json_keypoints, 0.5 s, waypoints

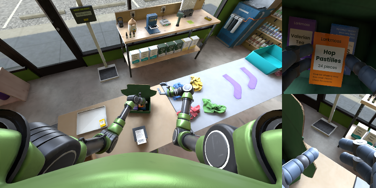R 583 -173 1084, 68 62 -39, 73 -58 35, 29, tips 0 -24 145, 12 22 146, -12 23 146. L 513 1 888, 27 3 -96, 5 -100 -1, 43, tips 0 30 145, 12 -30 147, -12 -31 147. Base. Head 0 60. Camera 101 -1 1805, 49 0 -87, 0 -100 0
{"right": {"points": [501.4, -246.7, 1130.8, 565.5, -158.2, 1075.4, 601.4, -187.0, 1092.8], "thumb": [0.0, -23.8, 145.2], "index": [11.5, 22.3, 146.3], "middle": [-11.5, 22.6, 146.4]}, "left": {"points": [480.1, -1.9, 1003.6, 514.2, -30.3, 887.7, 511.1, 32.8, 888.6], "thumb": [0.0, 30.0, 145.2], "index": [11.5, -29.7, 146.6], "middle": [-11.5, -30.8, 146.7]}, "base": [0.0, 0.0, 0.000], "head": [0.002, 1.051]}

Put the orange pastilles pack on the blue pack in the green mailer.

{"right": {"points": [501.2, -246.5, 1130.9, 565.2, -157.9, 1075.5, 601.2, -186.8, 1093.0], "thumb": [0.0, -24.1, 145.1], "index": [11.5, 22.4, 146.3], "middle": [-11.5, 22.7, 146.4]}, "left": {"points": [486.3, -19.0, 959.6, 518.3, -43.7, 844.0, 519.5, 4.8, 844.2], "thumb": [0.0, 21.7, 143.3], "index": [11.5, -22.0, 144.9], "middle": [-11.5, -24.8, 145.5]}}
